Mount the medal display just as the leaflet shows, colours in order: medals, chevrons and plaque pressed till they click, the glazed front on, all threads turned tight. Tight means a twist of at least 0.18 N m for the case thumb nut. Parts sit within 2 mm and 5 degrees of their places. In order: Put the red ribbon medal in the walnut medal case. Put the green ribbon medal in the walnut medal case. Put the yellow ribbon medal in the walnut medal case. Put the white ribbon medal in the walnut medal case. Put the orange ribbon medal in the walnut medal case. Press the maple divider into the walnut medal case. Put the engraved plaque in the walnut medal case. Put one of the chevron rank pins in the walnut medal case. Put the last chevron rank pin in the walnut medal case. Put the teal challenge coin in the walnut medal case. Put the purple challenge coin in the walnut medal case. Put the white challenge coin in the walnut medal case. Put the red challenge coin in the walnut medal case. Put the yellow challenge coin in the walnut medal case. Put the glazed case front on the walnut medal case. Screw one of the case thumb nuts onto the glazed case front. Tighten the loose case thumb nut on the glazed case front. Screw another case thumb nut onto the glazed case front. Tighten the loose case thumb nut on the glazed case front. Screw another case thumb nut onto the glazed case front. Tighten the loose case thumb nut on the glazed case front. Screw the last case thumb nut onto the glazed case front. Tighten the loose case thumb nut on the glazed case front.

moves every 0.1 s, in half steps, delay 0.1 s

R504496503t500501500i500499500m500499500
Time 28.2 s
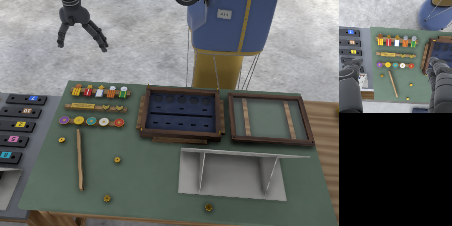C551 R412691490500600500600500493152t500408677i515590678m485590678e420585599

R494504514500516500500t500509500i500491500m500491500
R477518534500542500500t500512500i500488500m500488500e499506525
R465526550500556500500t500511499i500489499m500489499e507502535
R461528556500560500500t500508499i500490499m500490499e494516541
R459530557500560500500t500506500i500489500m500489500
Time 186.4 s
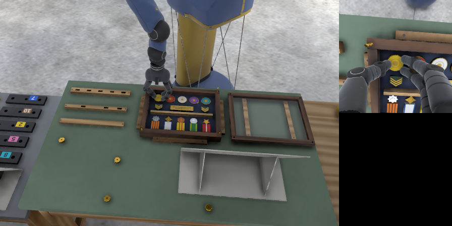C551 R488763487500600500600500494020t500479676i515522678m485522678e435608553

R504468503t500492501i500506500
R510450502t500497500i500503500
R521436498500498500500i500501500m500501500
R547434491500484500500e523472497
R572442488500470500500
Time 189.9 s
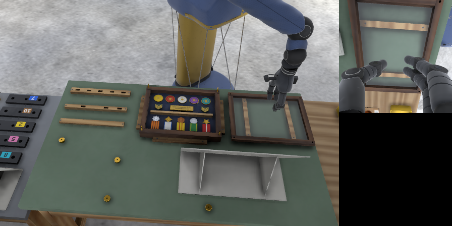C551 R617743461500600499506501600050t500463679i515535680m485535681e524610497

Rt500433481i500566484m500573481
Rt500454479i500542484
Rt500478486i500525485m500527485
Rt500490493
Rt500496497m500505496
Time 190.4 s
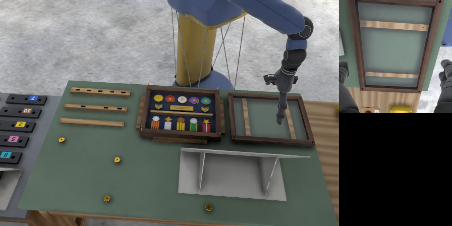C551 R617743461500600499506501600152t500385661i515614663m485616662e524610497

Rt500498497
R498508501t500513510i500486509m500486509
R498534496
R496558493
R495568494t500504503
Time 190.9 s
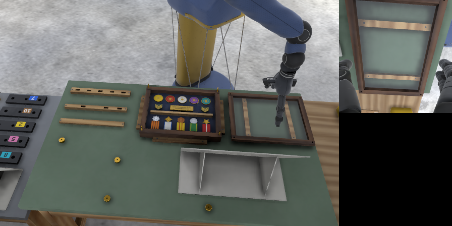C551 R617749460500600499506501600152t500392667i515606668m485607668e525612496

R498562496
R498552501e506540481
R499540503e503534483
R499526503e501524488
R501516502
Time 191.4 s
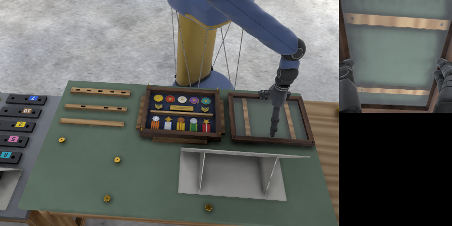C551 R616764458500600499506501600152t500394668i515604669m485604670e528621491

R501510502
R502504504
R500500504
R499498503
hold
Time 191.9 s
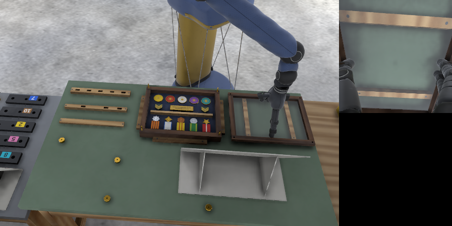C551 R616767458500600499506501600152t500394668i515604669m485604670e528623490

hold
R502500504t500494495i500507495m500506495
Rt500487488i500515490m500514490
R499500503
R499498503t500486489i500514492m500513492
Rt500484488i500515490m500515490
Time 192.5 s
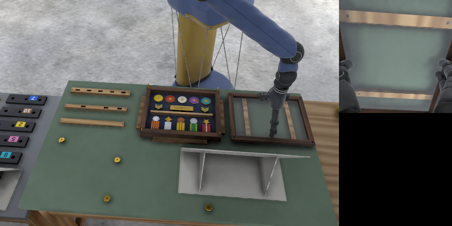C551 R616768458500600499506501600152t500393665i515607667m485607667e528623490

Rt500481486i500517488m500517489
Rt500479484i500519486m500519487
Rt500477482i500521484m500520485
Rt500474480i500522482m500522482
Rt500472478i500524480m500524480
Rt500471476i500526479m500526479
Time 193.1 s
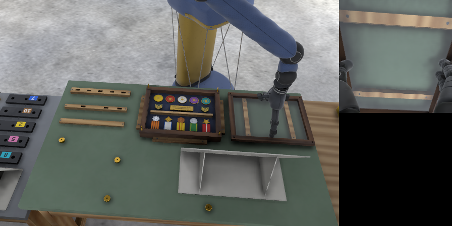C551 R616768458500600499506501600152t500393664i515608667m485608667e528623490

Rt500469474i500528477m500528478
Rt500467471i500530475m500529475
Rt500466470i500531472m500530473
Rt500464468i500532468
Rt500462467i500533466m500532469
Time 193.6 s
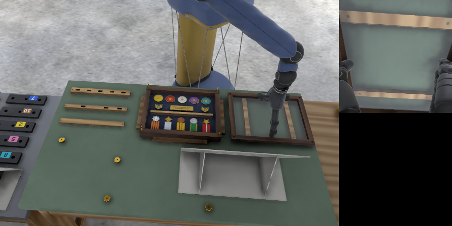C551 R616767458500600498506502600152t500395665i515609670m485609670e528623490

Rt500461465i500534464m500533466
Rt500460464i500533464m500534464
Rt500460463i500532465m500532466
Rt500459462i500530467m500531468
Rt500458460i500528468m500529469
Ri500526470m500527471
Rt500458460i500524471m500525472
Ri500523473m500523474
R501494502t500459461i500523473m500522475
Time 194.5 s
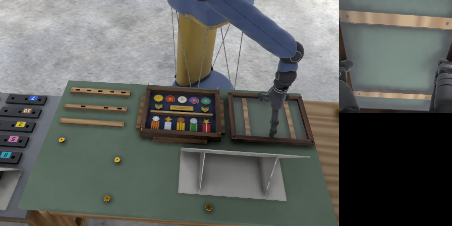C551 R616767458500600499506501600152t500394664i515608670m485608670e528623490

R501490502i500523472m500523474
R501482502i500524472m500523474
R500472500i500524471m500524473
R500456500t500461462i500525471m500524473
R498444501t500461463i500526471m500525473
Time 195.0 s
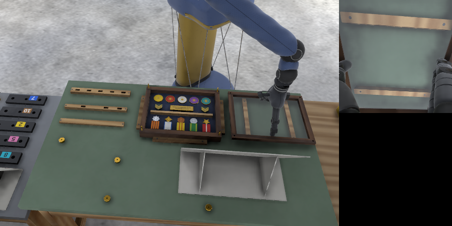C551 R616764458500600499506501600152t500392662i515605672m485605672e528622491

R488432504i500526470m500525472
R473426505t500462463i500526470m500525472
R445430506i500527470m500526472e436478519
R419446508i500527470m500526472
R403468509500500500500t500463463i500527470m500526472
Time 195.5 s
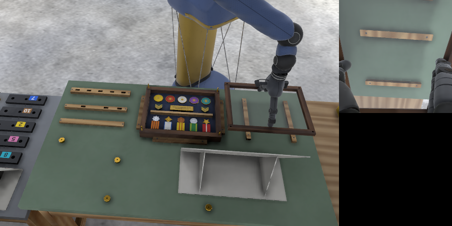C551 R607747459500600499506501600152t500391662i515604673m485604673e517613496

R400486511i500527470m500526472
R398494512t500463464i500527470m500526472
R399494509t500462464i500527470m500526472
R397494510i500527470m500526472e405524526
R396494513499500503500i500527470m500526472e405530529
